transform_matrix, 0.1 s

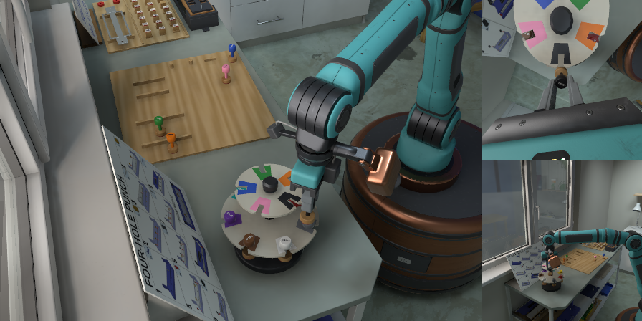R 719 409 219, -1 0 -100, -72 -70 1, 22. Camera 1050 970 956, -23 -68 -70, -94 35 -2
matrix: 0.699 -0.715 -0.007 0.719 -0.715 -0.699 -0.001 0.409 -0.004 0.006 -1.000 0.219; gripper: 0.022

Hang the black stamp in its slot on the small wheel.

matrix: 0.699 -0.715 -0.002 0.722 -0.715 -0.699 -0.002 0.408 0.000 0.003 -1.000 0.217; gripper: 0.000
